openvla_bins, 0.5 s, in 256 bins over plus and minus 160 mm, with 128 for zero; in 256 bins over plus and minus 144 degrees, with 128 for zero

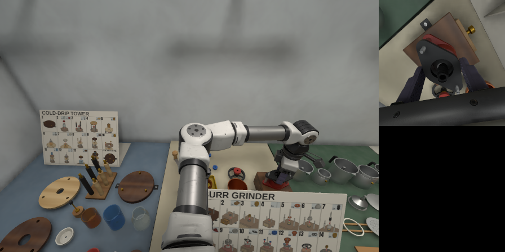R 369 199 669, 0 80 61, -43 55 -72, 59. Base. Camera 1477, 0 -80 -60

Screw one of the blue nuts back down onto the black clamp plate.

128 125 125 128 127 127 165 128 128 128
